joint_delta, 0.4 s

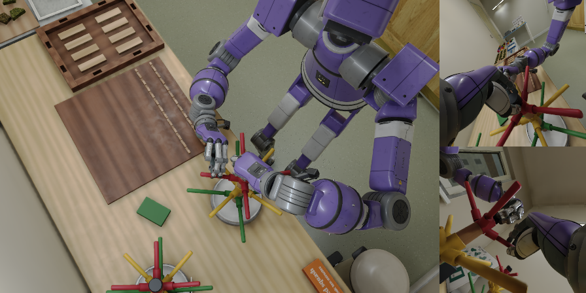R joints 39 23 -24 112 113 -21 -94, 522 8 240, 72 66 -24, -6 40 92, 8, tips 14 36 124, 24 58 125, 7 58 125, -10 43 56. L joints 93 40 -48 98 107 -83 -34, 468 67 260, -3 -17 -99, 0 99 -17, 25, tips 15 -25 124, 24 -64 125, 7 -66 125, -11 -43 56. Torso joints 458. Base. Camera 817 237 1266, -32 -25 -92, -72 69 6

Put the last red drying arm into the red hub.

R499500498501500499500507t501496500i500504500m500504500r500500500 L495499498499497503497511t499506500i500491500m500493500r500501502 B500500500
